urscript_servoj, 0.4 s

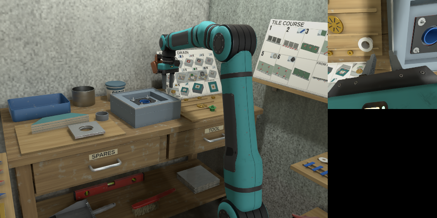R joints 10 12 90 0 81 -21, 755 -126 122, -4 1 -100, -17 98 2, 37. Camera -466 682 517, 79 -51 -34, -53 -85 3
servoj([0.1818, 0.2030, 1.5670, 0.0054, 1.4067, -0.3588])
rq_move(169)

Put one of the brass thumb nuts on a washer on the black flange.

servoj([0.3156, 0.2392, 1.5185, -0.0002, 1.4102, -0.8508])
